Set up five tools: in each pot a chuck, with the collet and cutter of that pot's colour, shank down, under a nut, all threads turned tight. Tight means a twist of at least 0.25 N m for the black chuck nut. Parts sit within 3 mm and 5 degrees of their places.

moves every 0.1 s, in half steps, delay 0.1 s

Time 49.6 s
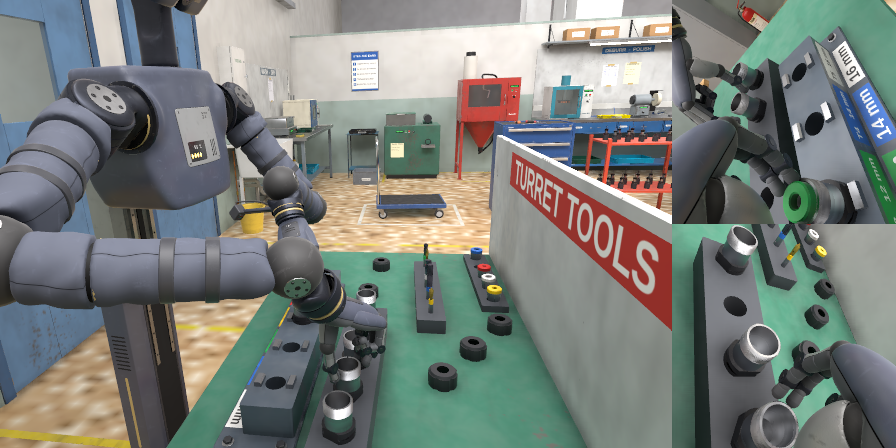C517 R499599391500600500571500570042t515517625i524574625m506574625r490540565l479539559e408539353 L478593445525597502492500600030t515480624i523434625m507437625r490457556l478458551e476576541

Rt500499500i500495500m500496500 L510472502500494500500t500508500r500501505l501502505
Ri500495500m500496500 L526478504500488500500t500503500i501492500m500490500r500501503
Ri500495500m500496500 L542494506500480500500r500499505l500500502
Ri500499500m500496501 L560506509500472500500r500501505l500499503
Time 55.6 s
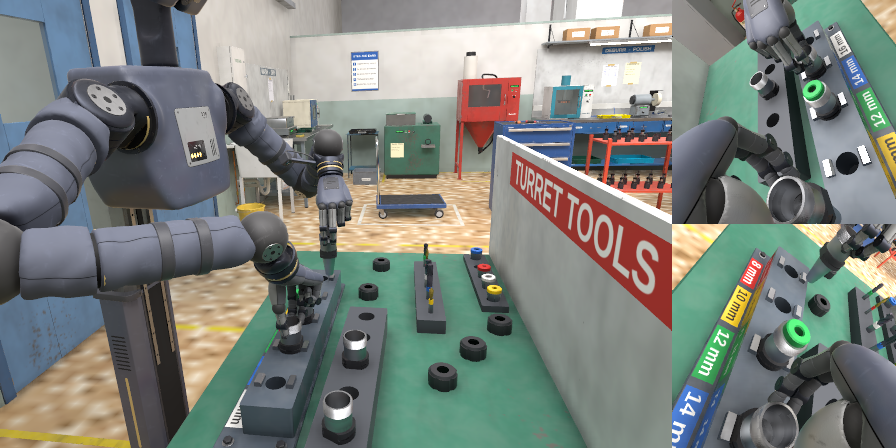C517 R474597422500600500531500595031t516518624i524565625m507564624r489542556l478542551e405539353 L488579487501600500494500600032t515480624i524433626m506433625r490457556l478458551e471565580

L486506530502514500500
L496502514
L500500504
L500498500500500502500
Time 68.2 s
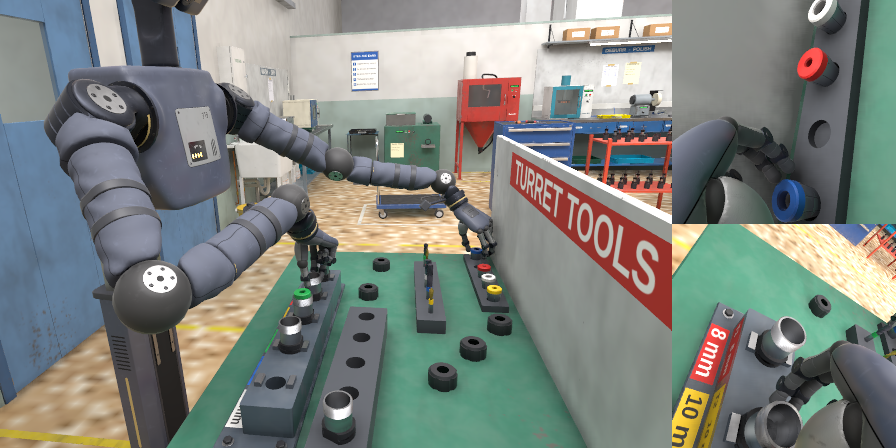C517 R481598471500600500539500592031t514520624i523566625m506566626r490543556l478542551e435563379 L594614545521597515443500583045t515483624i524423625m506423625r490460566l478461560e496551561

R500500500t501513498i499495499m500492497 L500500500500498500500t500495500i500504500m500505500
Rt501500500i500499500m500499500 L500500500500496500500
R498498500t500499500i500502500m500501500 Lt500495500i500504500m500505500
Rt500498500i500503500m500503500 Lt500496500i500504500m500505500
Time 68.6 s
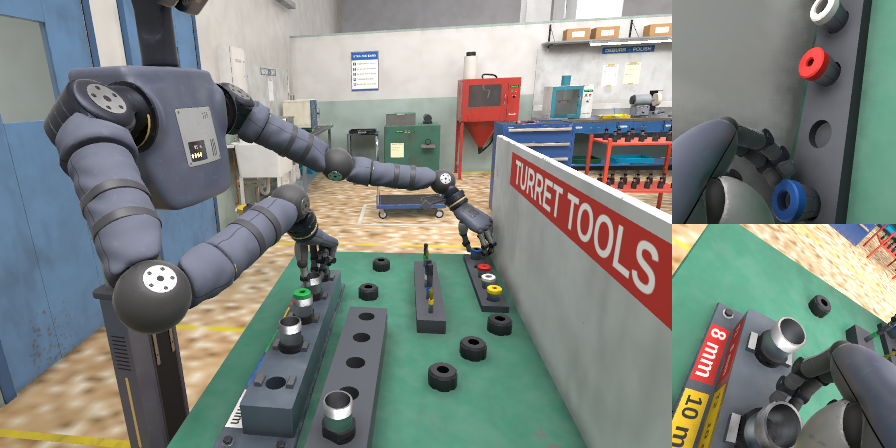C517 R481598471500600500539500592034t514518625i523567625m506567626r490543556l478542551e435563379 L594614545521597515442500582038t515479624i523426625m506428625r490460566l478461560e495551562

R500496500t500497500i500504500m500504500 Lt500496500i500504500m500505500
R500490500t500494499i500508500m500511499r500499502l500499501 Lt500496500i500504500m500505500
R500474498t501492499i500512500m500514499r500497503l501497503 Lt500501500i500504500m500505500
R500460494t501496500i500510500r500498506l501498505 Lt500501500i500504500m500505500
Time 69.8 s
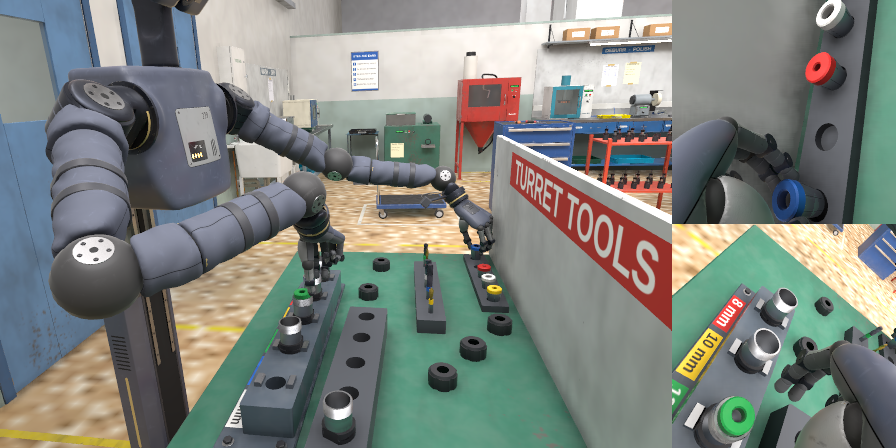C517 R485588442500600500517500599056t515511624i524582625m507583625r490540565l478539559e428549364 L594610545521597515442500581026t515476624i524434625m506436625r490460563l479461557e495551563

R515506392500474500500 L482440482498502500500t501485496i499508497m500508497
R515506392498474500500 L464454464498506500500t501483496i499509498m500509497r500500497l500500498
R515506390498472500500 L446466444500508500500t501481495i499509497m500510496r500500497l500500498
R515506392500472500500 L435468431500508500500t501480494i498510497l500500498
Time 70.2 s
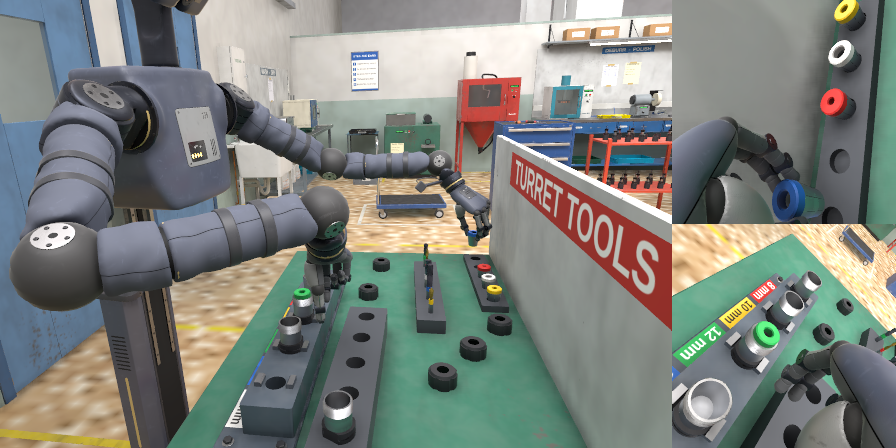C517 R488589418500600500497500600056t515511624i524582625m507583625r490540565l478539559e423543358 L589599540522597514444500583025t515475624i524435625m506436625r490460560l479461554e491552570

R515508392500472500500 L429470425500510500500r500499498l500499498
R515508392498474500500 L427470425500510500500t502480495m499510496
R517506392498474500500 L427470425500510502500
R515506394498474500500 L427468425498510502500r499499499l500499499
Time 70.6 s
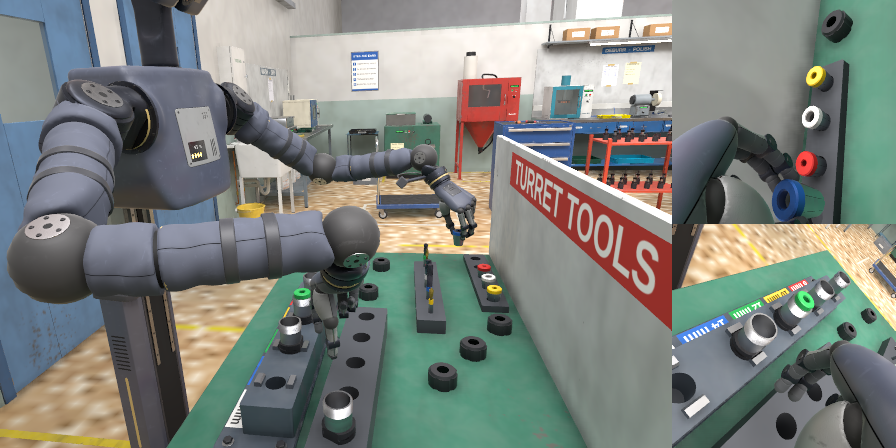C517 R491591395500600501478499597056t515511624i524582625m507583625r490540565l478539559e424540357 L573593524523596513450500586025t515475624i524435625m506437625r491459557l479460552e484556576

R515506402498474500500 L427468425498510500500
R513506414498478500500e534482508 L427470425500510500500
R509506438498484500500 L427476425500510502500t501480494r500499499l500499499
R506504462498490500500 L427482425500510502500
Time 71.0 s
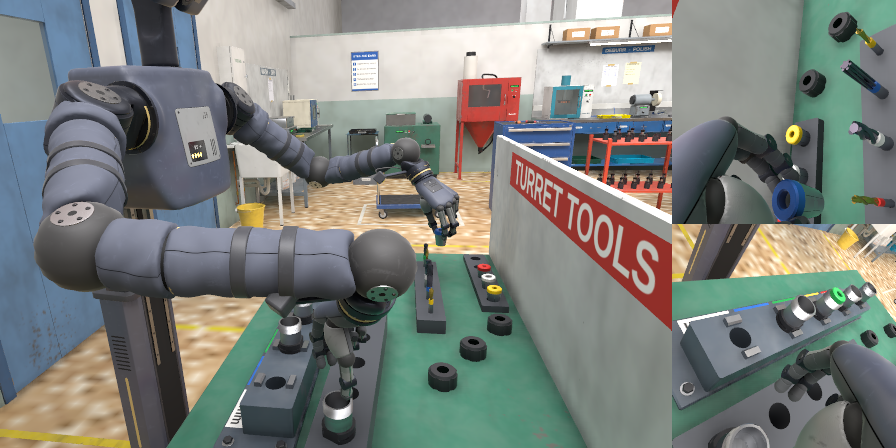C517 R494592375500600501462499592056t515511624i524582625m507583625r490540565l478539559e430538359 L558587508524596512456500590025t516475624i523435625m506437625r490458557l478459551e481559577

R502504484 L425488423500510500500
L425490423500510500500
L423492423500510502500
L423494423498510502500
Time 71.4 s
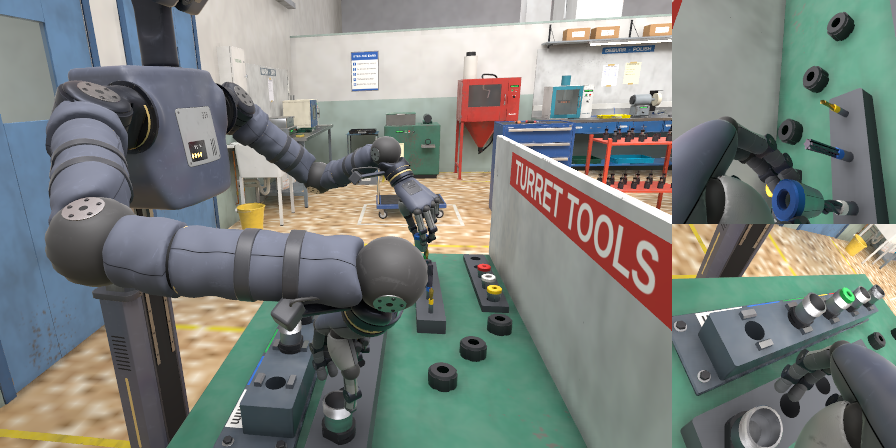C517 R495592371500600501459499591056t515511624i524582625m507583625r490540565l478539559e432537360 L542584491524596510463500593024t516475624i523435625m506437625r490458556l478458551e481562572

L425494423498510500500
L425494423500510500500
L425494423500510500500
L425494423500510500500
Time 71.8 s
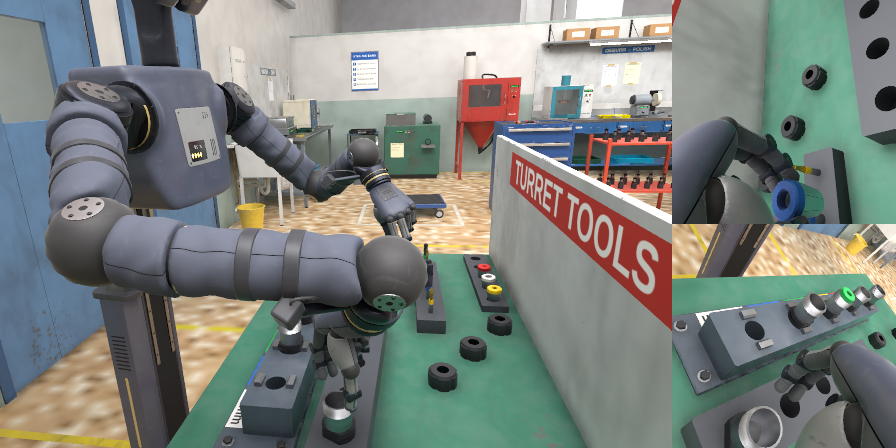C517 R495592371500600500459500591056t515511624i524582625m507583625r490540565l478539559e432537360 L526583474525597508470500595024t516475624i523435625m506437625r490458556l478458551e481567563

L425494423500510502500
L425494423500510502500t500481495r500499500
L423494423500510500500
L423492423500510500500
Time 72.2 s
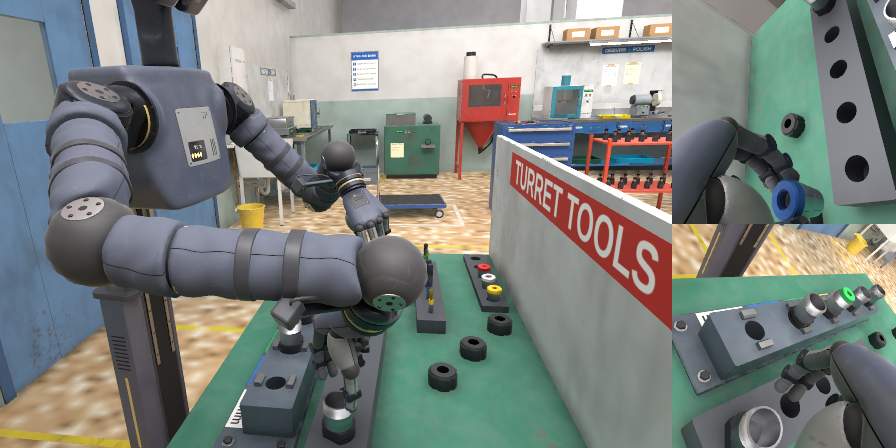C517 R495592371500600500459500591056t515511624i524582625m507583625r490540565l478539559e432537360 L510582458525597506476500597024t515475624i523435625m506437625r490457556l478458551e482570550

L425492425498508500500
L425494425498508500500
L423496423500510500500
R500498500 L425494423500510500500
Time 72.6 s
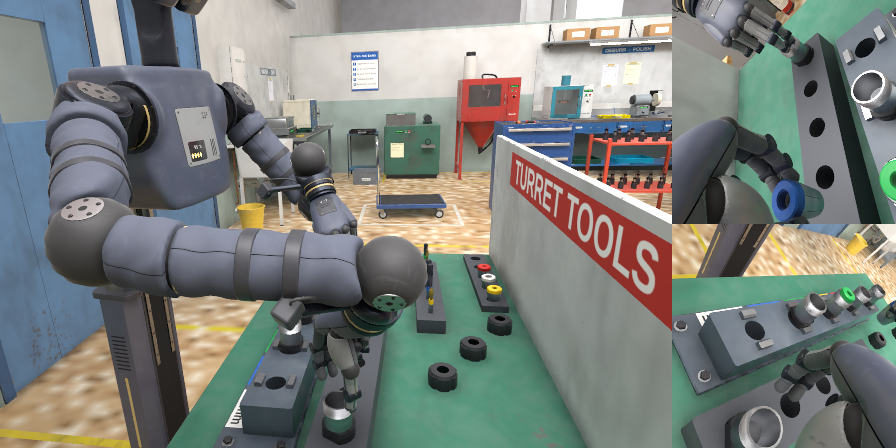C517 R495592371500600500459500591056t515511624i524582625m507583625r490540565l478539559e432537360 L493581441525597504483500599025t515475624i523435625m506437625r490457556l478458551e480573534

L425494425500510500500
L429494429500510500500e495486430
L441500440500508500500e516472450
L456508456498506502500e526466468
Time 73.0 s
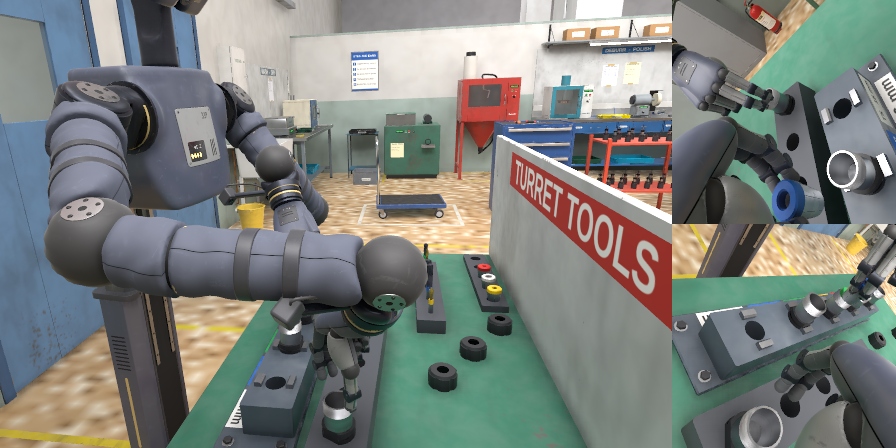C517 R495592371500600500459500591056t515511624i524582625m507583625r490540565l478539559e432537360 L478580425526596503490500600025t515475624i523435625m506437625r490457556l478458551e478572518

L474518476e522476488
L490522492e512490502
L498514500e506498506
L500504502
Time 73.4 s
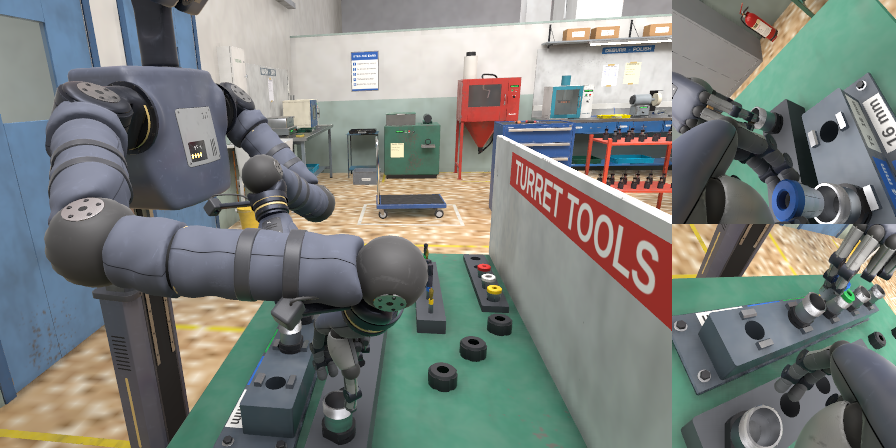C517 R495592371500600500459499591056t515511624i524582625m507583625r490540565l478539559e432537360 L473584420525597502492500600025t515475624i523435625m506437625r490457556l478458551e482567514

hold
hold
L498504500e504494500
L498512500e510490504
L500522500e514488506
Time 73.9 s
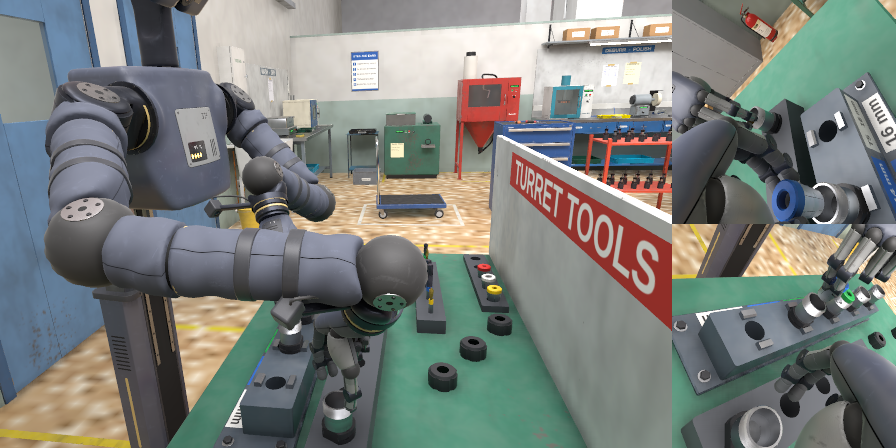C517 R495592371500600500459500591056t515511624i524582625m507583625r490540565l478539559e432537360 L473585420525597502492500600025t515475624i523435625m506437625r490457556l478458551e483567515

L500528500e508496508
L500528500
L500526502
L500520502
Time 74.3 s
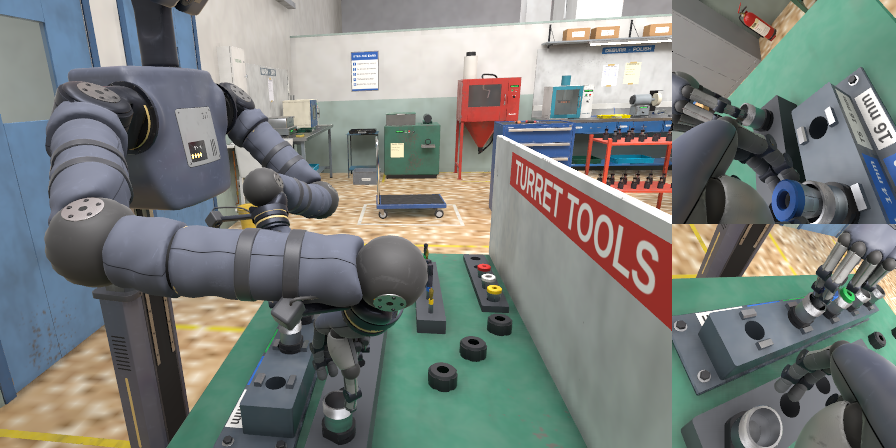C517 R495592371500600500459499591056t515511624i524582625m507583625r490540565l478539559e432537360 L473590420525597502492500600025t515475624i523435625m506437625r490457556l478458551e484566516

L498512500
hold
L500502500
hold
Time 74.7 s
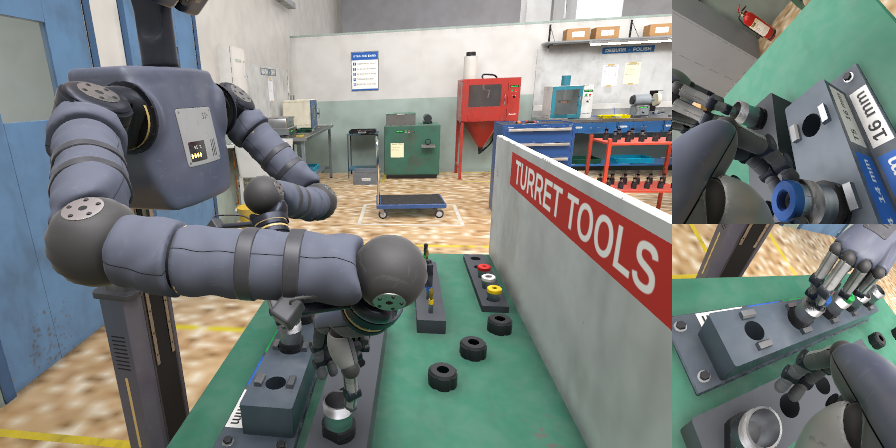C517 R495592371500600500459500591056t515511624i524582625m507583625r490540565l478539559e432537360 L473593420525597501492501600025t515475624i523435625m506437625r490457556l478458551e483567517

hold
R498510502t500504500i500496500m500496500 L500500502502500498500t500485496i499507498m500508497
R496522504t500505500i500495500m500495500 L500498502t500495499i500502499m500503499
R498530502t500505500i500495500m500495500 Lt500501500i500499500m500499500
R500530500t500504500i500495500m500495500 L500498500t500502500i500498500m500498500
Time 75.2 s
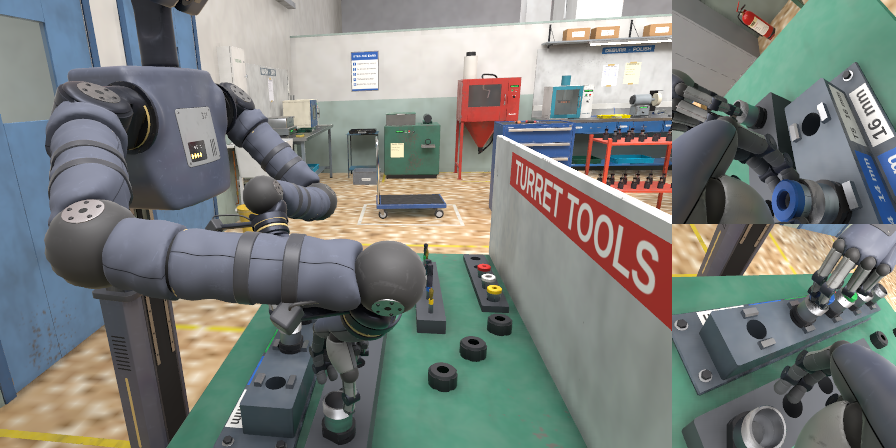C517 R494595372500600500459499591050t515514624i524579625m507580625r490540565l478539559e432538360 L473593420526597502492500600025t515476624i523435625m506437625r490457556l478458551e483567517

R500524502t500504500i500495500m500495500 L500494500t500503500i500497500m500497500
R500516502t500504500i500495500m500495500 L500490500t500504500i500496500m500496500
Rt500504500i500495500m500495500 L502476504t500505500i500493500m500491500r500502503l500501504
Rt500504500i500495500m500495500 L506464508t500502500r500503504l500501503
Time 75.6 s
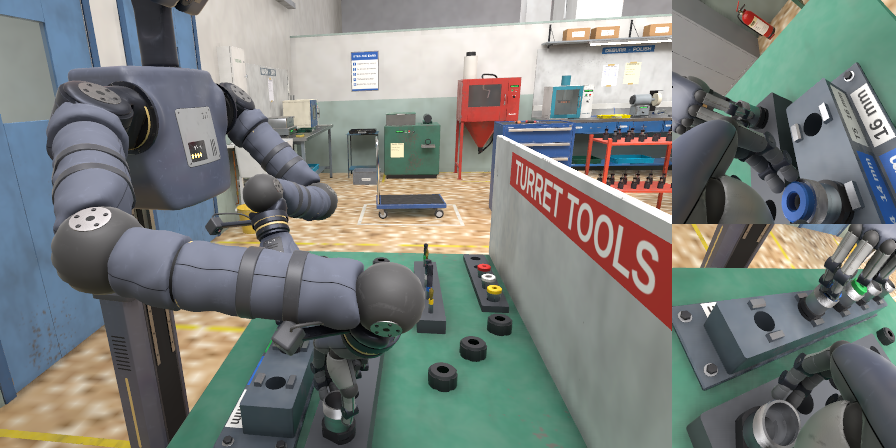C517 R494600372500600500459499591040t515518624i523573625m506573625r490540565l478539559e433540361 L473592420526597502492500600032t515479624i524432625m506433625r490457556l478458551e484566517

Rt500499500i500495500m500495500 L516470524500498500500r500501505l501502506
Ri501500500m500495500 L530484542500496500500r500501503l500500503
Rt501506499i500498499m500498499 L549494562500494500500l500500503
R500500500t501518497i499494499m500495498r500501498l501500498 L559500578500492500500r500500502l500500502
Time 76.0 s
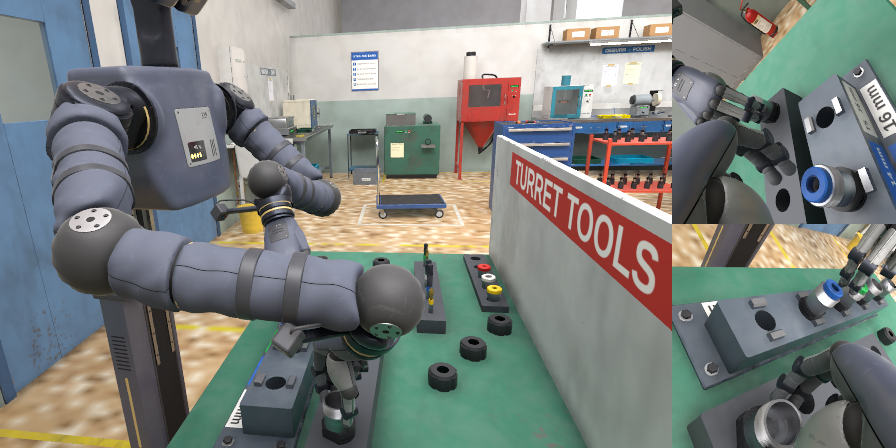C517 R494600372500600501459499591036t515518624i524569626m507569626r490540565l478539559e433540361 L477586425526596503491500600041t515482624i524426625m506425626r490459561l478460556e486565520

Rt502521496i499492498m499493497r500500497 L563504583500492502500r500500502
R500498502t501519496i499492498l501501497 L565504585500492502500r500500502
R498488502t501519496i499490498m500491497r500500497 L565504585500492500500r500500502l501500501
R500472502t501520496r500500497l500500498 L563504585500492500500r500500502
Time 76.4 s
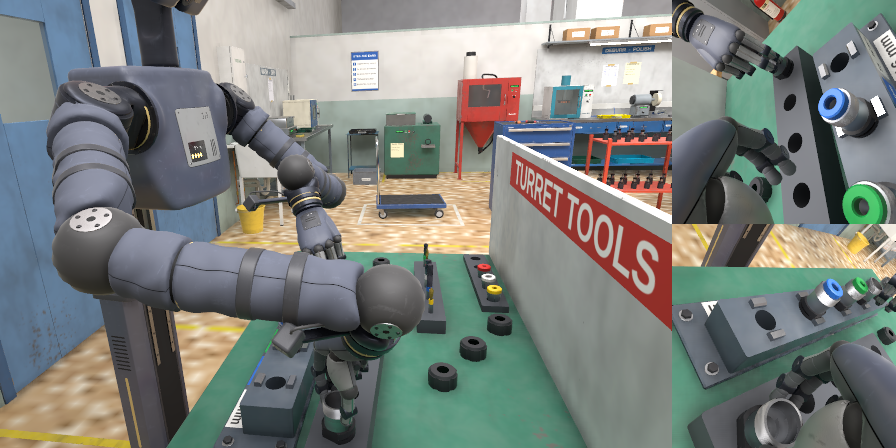C517 R494600372500600500459500591032t515521624i524569625m506569625r490540563l479540557e433540361 L490587442525597504485500599041t515481624i524426625m506425626r490460563l478460558e490564539

R500442500t502521495i498489498m500490497l500500498 L563504585500492500500r500500502e503474594
R500418502t502523494i498487497m499488496r500500497l500500498 L563504585500492500500l500501501
R498412502t502526492i498486496m499487495l500501498 L565502587500492498500
R496424504500504500500r500501497l500501498 L563504587502492500500
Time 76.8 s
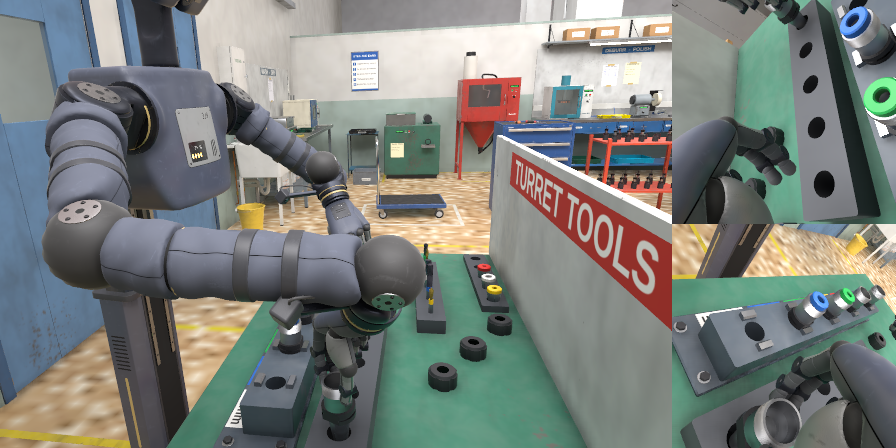C517 R494590372500600500459500591032t515522625i524569626m506569625r491540560l479540554e432537359 L504588460525597505479500598041t515481624i524426625m506425626r490460566l479461559e490559560

R490452508500510500500l500501498 L563504585502492500500
R484476514500518500500r499501498l500501498 L565504583500492500500
R478492522500528500500e456494480 L565504583500492500500
R474496526500534500500e444492478 L563504585500492500500
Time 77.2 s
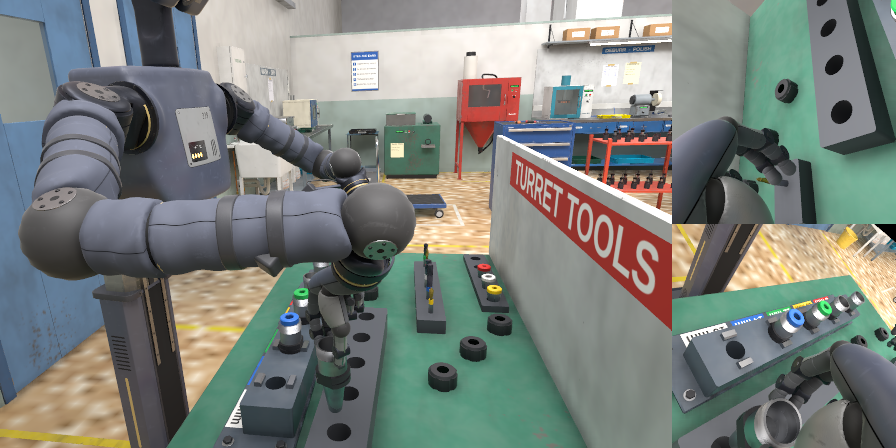C517 R493579373500600500465500594031t515522624i524568626m506568625r490541557l478541552e428534356 L518589479525597507473500596041t515481624i524426625m506425626r490460566l479461560e486553577

R470498530500538500500r500502499 L563502587500492498500
R468496530500538500500 L563502587500492498500
R470496530500538500500 L563504585500492500500
R470498530502538500500 L565504585500492502500
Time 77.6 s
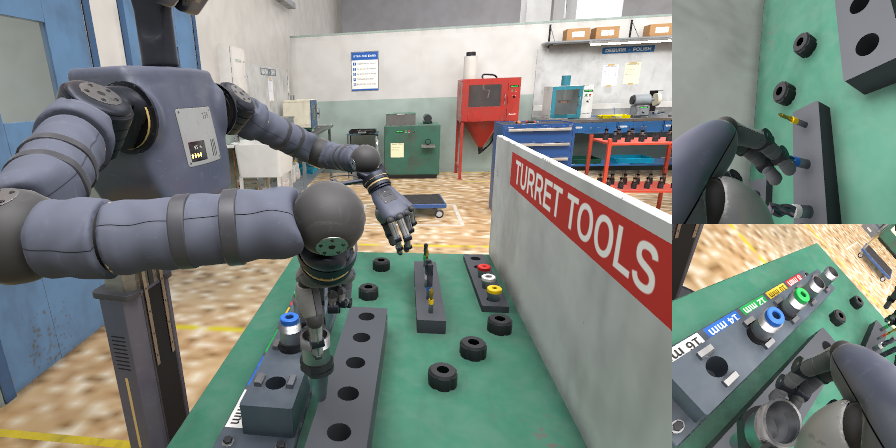C517 R487579379500600499492501600031t514522624i524568626m506568625r490543556l478542551e415532352 L532589497525597508468500595041t515481624i524426625m506425626r490460566l479461560e482545590

R470498528502538500500 L567504585498490506500
R470496528500538498500 L565506585496490510500
R470496530500538498500 L559512578494492516500
R470498530500538500500 L551518566490494522500
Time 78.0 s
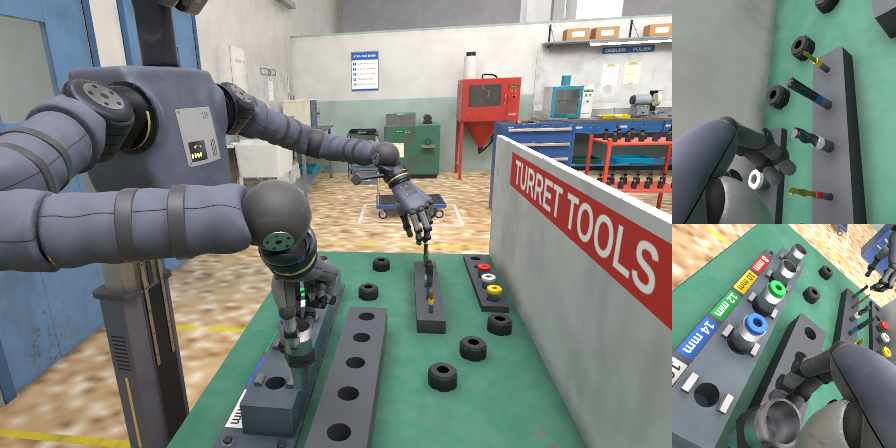C517 R481580385500600500520500598031t514522624i524568626m506568625r490543556l478542551e402528349 L546591516520598508461500592041t515481624i524426625m506425626r490460566l479461560e479539596

R470498530500538500500 L538518548488496526500
R472498528500538500500 L524514528488498524500
R472500526500536500500 L510508510494500514500
R474500522502530500500
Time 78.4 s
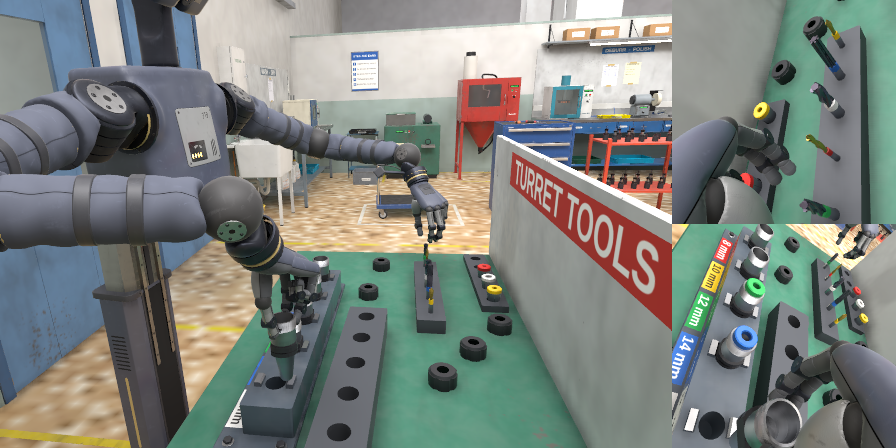C517 R474580392500600499547501588031t514522624i524568626m506568625r490543556l478542551e391521348 L554594526502600501459500591041t515481624i524426625m506425626r490460566l479461560e481540594

R482502518502522500500 L498498500
R490502512500514500500
R496500506
R498498502
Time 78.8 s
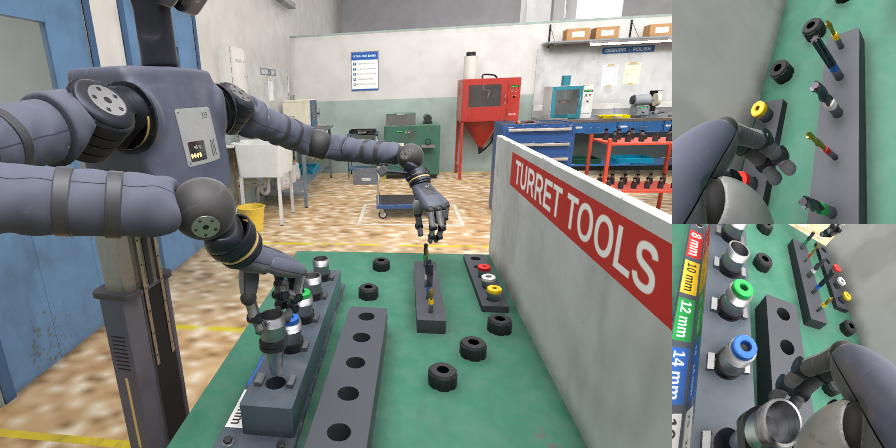C517 R470581396500600500562500579031t514522624i524568626m506568625r490543556l478542551e386516348 L554594526500600500459500591041t515481624i524426625m506425626r490460566l479461560e481540593

hold
hold
hold
hold
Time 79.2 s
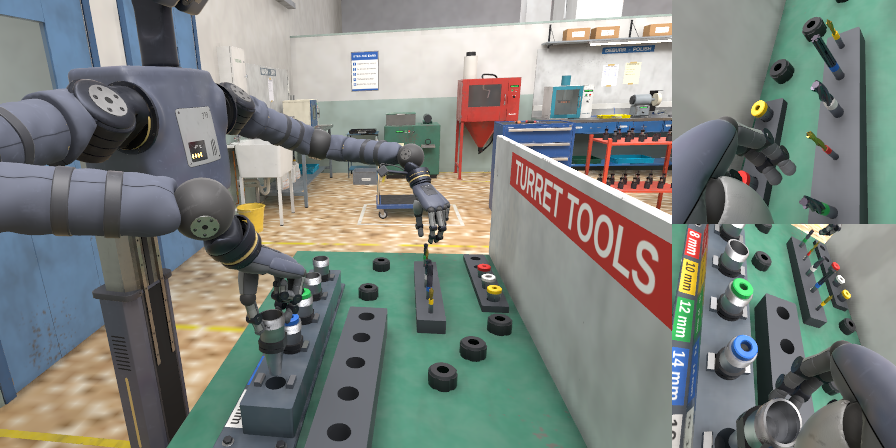C517 R470581396500600500562500578031t514522624i524568626m506568625r490543556l478542551e385516348 L554595526500600500459500591041t515481624i524426625m506425626r490460566l479461560e481540593

Ri497486495
hold
hold
hold
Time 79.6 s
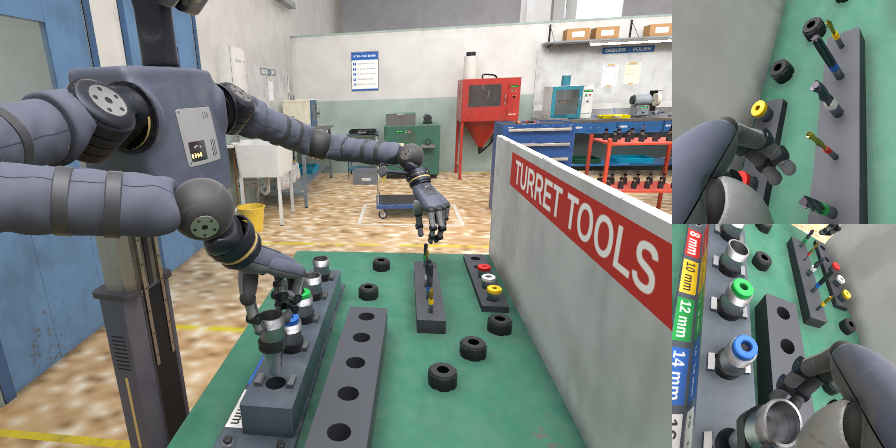C517 R470581396500600500562500578031t514522624i523568625m506568625r490543556l478542551e385516348 L554595526500600500459500591041t515481624i524426625m506425626r490460566l479461560e481540593

R498506500500502500500 L496514500t500495500i500504501m500505500
R496516500500504500500 L496530498
R496528500 L496542498t500495500i500504500m500505500
R500536500 L498542500t500496500i500507500m500506500
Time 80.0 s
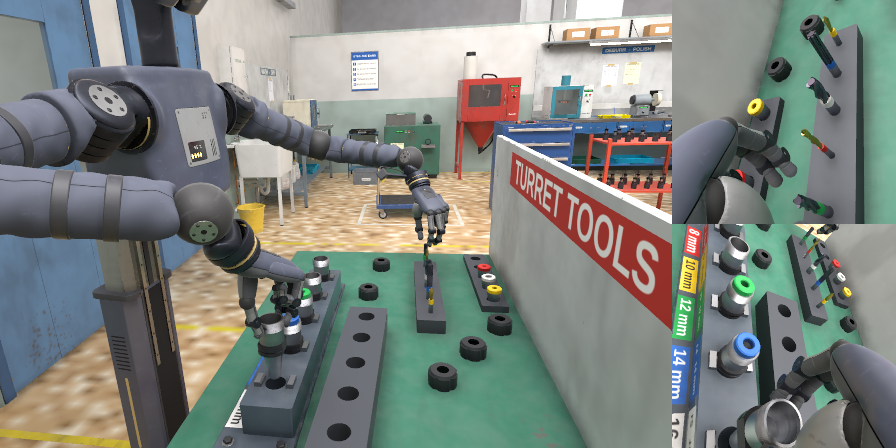C517 R470583396499600500563500578031t514522624i523568625m506568625r490543556l478542551e385516348 L553598526500600500459500591035t515478624i524428626m506429626r490460566l479461560e481541593

R500542500 L498534500t500496500m500505500
R498540500 L498524500t500496500i500506500m500506500
R498532500 Lt500496500i500507500m500506500
R500524502 Lt500496500i500506500m501506500
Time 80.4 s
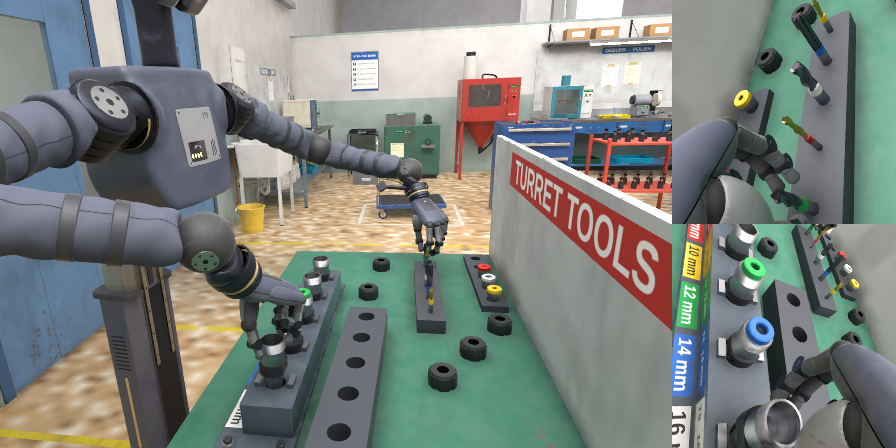C517 R470592395499600500563500577031t514522624i523568625m506568625r490543556l478542551e386520348 L553605526500600500459500591024t515474624i524435626m506435626r490460566l479461560e480544591

R500518502 Lt500495500i500506500m501506500
R500512500 L500500502t500495500i500507500m500506500
R498508500 Lt500495500i500507500m500506500
R498504502 Lt500495500i500507499m500506499
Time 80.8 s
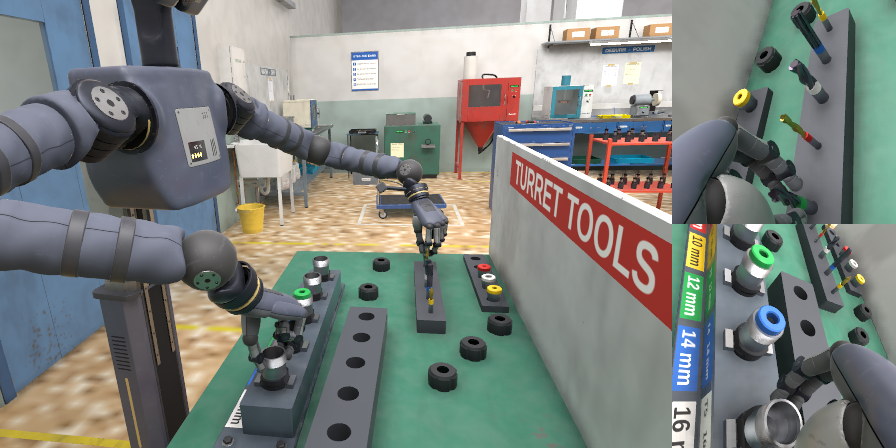C517 R470597396500600500563500577031t514522624i523568625m506568625r490543556l478542551e388522349 L553605526500600500459500591011t515468624i524443626m507443626r490460566l479461560e480544591

R500502500 Lt500497500m500505499
Lt500494498i499504498m499503498l500500499
Lt501487495i498506497m499504497r500500497l501500498
R500500500 Lt502482493i498507497m499506496l501500497
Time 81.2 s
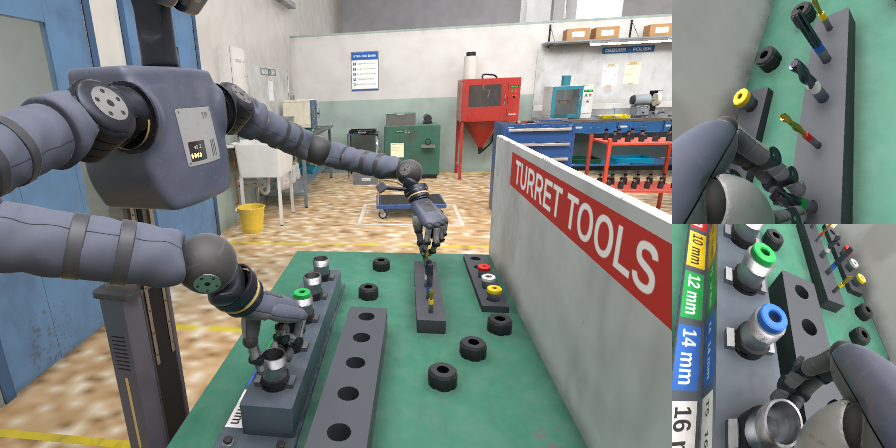C517 R470598396500600500563500577031t515522624i523568625m506568625r490543556l478542551e388523349 L553605526500600500459500591005t515467625i524448626m506447626r490460566l479461560e480544591

Lt502484494r500500497
L500496500t502486495i498508497m500508496r500500497l501499497
L500486500r500500497
L500472500r500500497l500500498
